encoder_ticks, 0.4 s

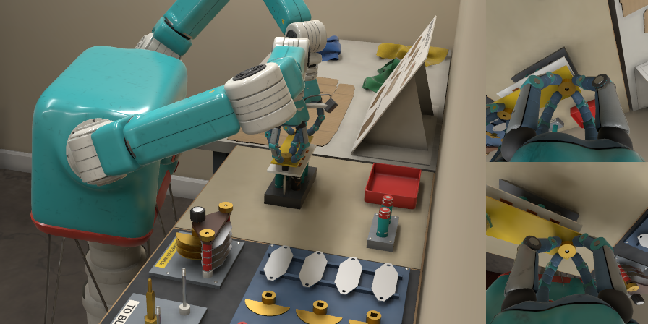R joints 118 41 -80 104 -65 86 31, 390 -41 917, 0 -1 -100, -57 -82 1, 27, tips 0 -21 122, 20 0 124, 0 20 123, -20 0 123. L joints 148 41 -125 104 -37 60 152, 419 91 917, 0 0 -100, -8 100 0, 27, tips 0 20 122, 20 0 123, 0 -21 122, -20 0 123. Torso joints 270. Base. Camera 401 -1384 1536, -7 90 -43, 100 8 1
3391,2511,1132,3229,1306,3021,2402,27,0,-21,122,20,0,124,0,20,123,-20,0,123,3732,2515,624,3231,1631,2727,3772,27,0,20,122,20,0,123,0,-21,122,-20,0,123,270,0,0,2048

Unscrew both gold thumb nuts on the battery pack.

3469,2520,1039,3230,1365,2951,2979,36,0,-25,122,26,0,123,0,25,123,-25,0,122,3640,2569,757,3234,1515,2805,3246,37,0,25,123,25,0,123,0,-25,123,-25,0,123,269,0,0,2048
